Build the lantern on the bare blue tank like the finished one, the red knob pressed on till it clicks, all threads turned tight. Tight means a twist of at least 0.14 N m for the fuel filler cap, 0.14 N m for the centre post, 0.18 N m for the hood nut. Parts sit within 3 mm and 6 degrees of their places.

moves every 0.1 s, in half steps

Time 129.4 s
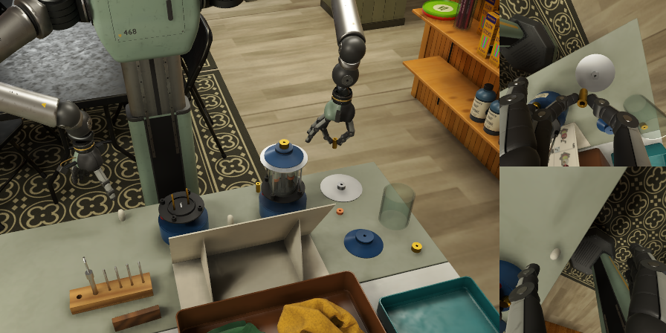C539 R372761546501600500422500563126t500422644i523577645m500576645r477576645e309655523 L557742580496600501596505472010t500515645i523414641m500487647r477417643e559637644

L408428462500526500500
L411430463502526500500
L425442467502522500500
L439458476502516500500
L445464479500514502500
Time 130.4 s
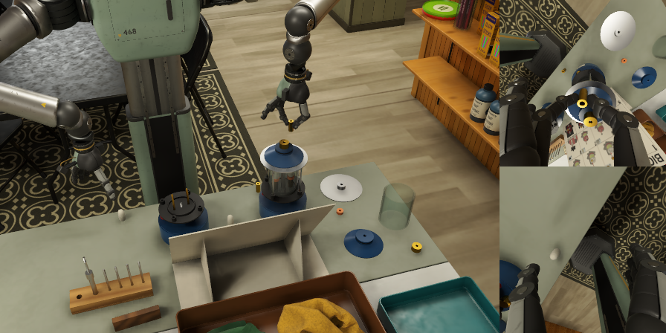C539 R371761547501600500422501563126t500422644i523577645m500576645r477576645e309654523 L521714564496600503580505440010t500515645i523414641m500487647r477417643e562629620

L411478463500524500500e485438397
L406496459500526500500e473442385
L400514458500528500500e463456375
L397524456500530502500e448472370
L391526452500532502500
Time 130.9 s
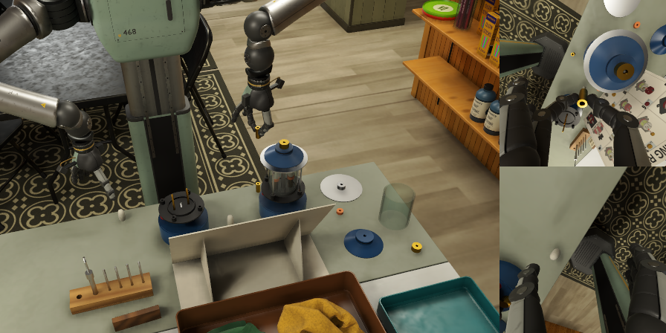C539 R371761547501600500422501563126t500422644i523577645m500576645r477576645e309655523 L499714553498600504565505424010t500515645i523414641m500487647r477417643e553616588

L391526452500532502500
L391526454500530502500
L391528452500530502500e409502393
L393528453500532500500
L393528455498532500500
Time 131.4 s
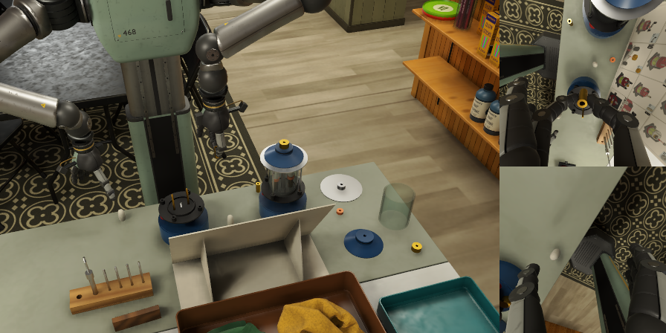C539 R371761546501600500422501563126t500422644i523577645m500576645r477576645e309655523 L466721538499600506537506407010t500515645i523414641m500487647r477417643e529617556

L393530455498530502500
L397534454500530502500
L402540457500528502500e398520448
L415548463498524502500
L436550473498520500500
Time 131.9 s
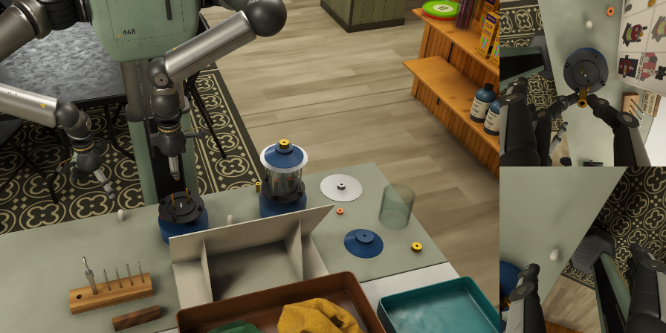C539 R371761546501600500422501563126t500422644i523577645m500576645r477576645e309654523 L439731526500600506511506401010t500515645i523414641m500487647r477417643e501624540

L464546487
L489536496498504502500e485528495
L502522500e502522500
L504512503
hold
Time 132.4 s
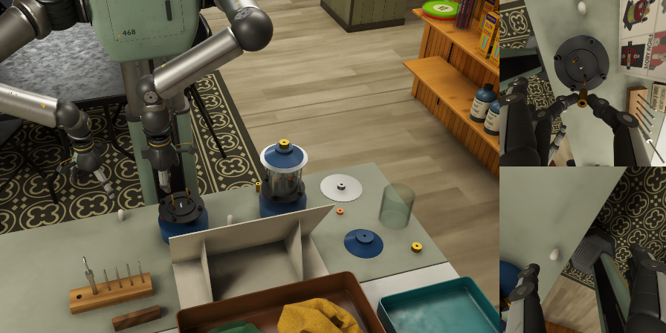C539 R371761546501600500422501563126t500422644i523577645m500576645r477576645e309655523 L434739524500600505506505400010t500515645i523414641m500487647r477417643e495631537

hold
hold
hold
hold
hold
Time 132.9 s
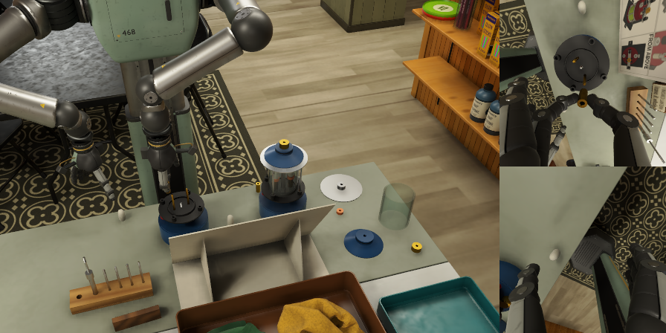C539 R371761546501600500422501563126t500422644i523577645m500576645r477576645e309655523 L434740524500600505506505400010t500515645i523414641m500487647r477417643e495632537

hold
hold
L504500503
hold
L504502503
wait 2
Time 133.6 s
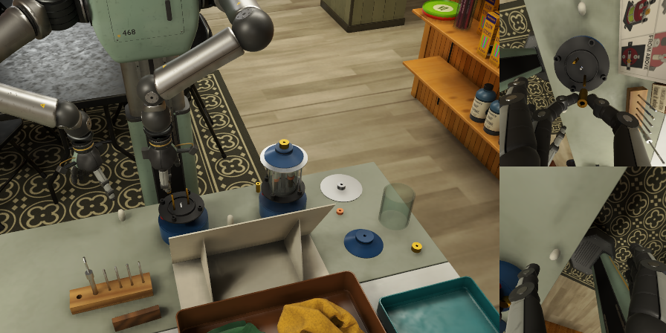C539 R371761546501600500422501563126t500422644i523577645m500576645r477576645e309655523 L434740524500600505506505400010t500515645i523414641m500487647r477417643e496632538

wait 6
L506502503502500500500
L507502503
L510504502502500502500
L510506502
L507508503502500502500
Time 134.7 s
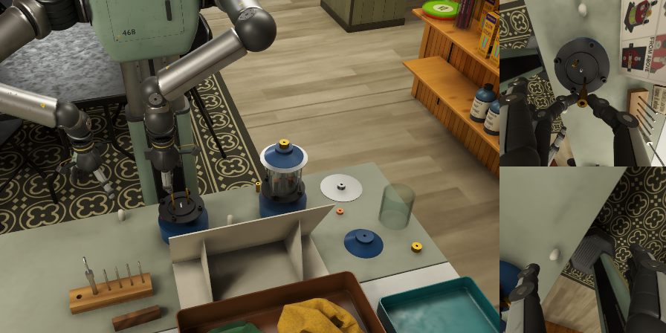C539 R371761546501600500422501563126t500422644i523577645m500576645r477576645e309655523 L436740524499600506506506400010t500515645i523414641m500487647r477417643e498632538

L506510503
L504510503
L502510502
L502510502
L502508502
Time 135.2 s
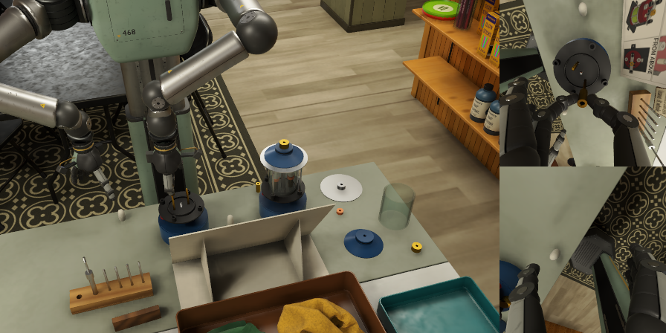C539 R371761546501600500422501563126t500422644i523577645m500576645r477576645e309655523 L437743524498600507506507400010t500515645i523414641m500487647r477417643e498634538

L502506502
hold
hold
L500500502
hold
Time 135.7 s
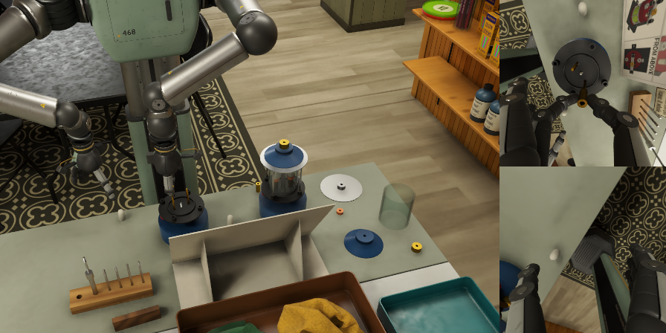C539 R371761546501600500422501563126t500422644i523577645m500576645r477576645e309655523 L437743524498600507506507400010t500515645i523414641m500487647r477417643e498634538

hold
L502512502
L502524502
L502540502
L502550502
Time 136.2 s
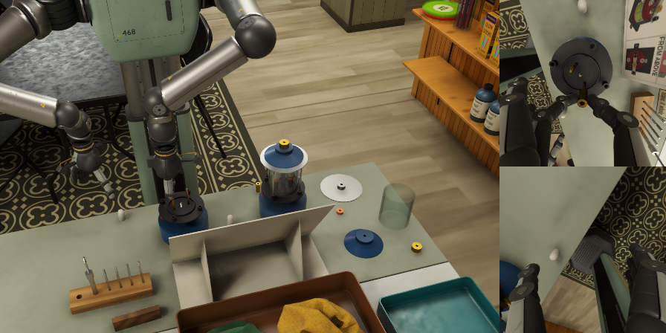C539 R371761546501600500422501563126t500422644i523577645m500576645r477576645e309655523 L436747524498600507506507400010t500515645i523414641m500487647r477417643e497637538

L502550502
L502542502
L502528502
L502514502
hold
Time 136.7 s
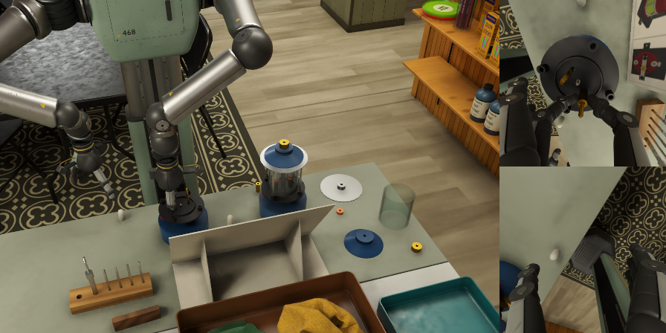C539 R371761546501600500422501563126t500422644i523577645m500576645r477576645e309655523 L437757524498600507506507400010t500515645i523414641m500487647r477417643e495644538

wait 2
Lt500498499m500504498
Lt500499500m500501500
Lt500501500m500499500
Lt500501500
Lt500501500m500499500
Lt500502500m500499500
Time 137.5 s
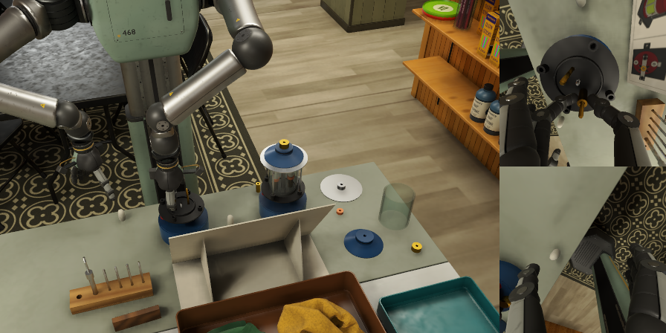C539 R371761546501600500422501563126t500422644i523577645m500576645r477576645e309655523 L437757524498600507506507400013t500516645i523414641m500485647r477417643e495644538

Lt500505500i500499499m500495500r500499499
Lt500505500i500492494m500495500r500490494
Li500489492r500487492
Li500487491r500487491
Li500490493r500489492
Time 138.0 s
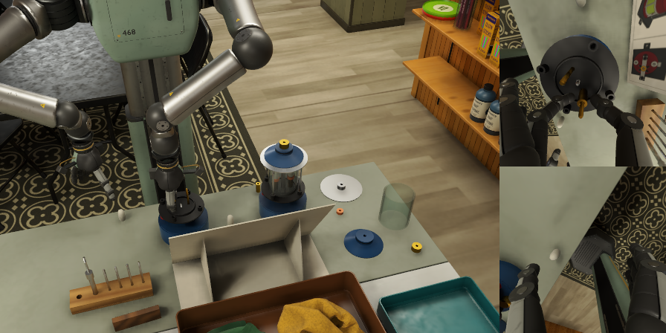C539 R371761546501600500422501563126t500422644i523577645m500576645r477576645e309655523 L437757524498600507506507400023t500521645i523402633m500480647r477405635e495644538

Li500494495r500492494
Li500497497r500494495
Li500498498
Li500496496
Li500496496r500497497
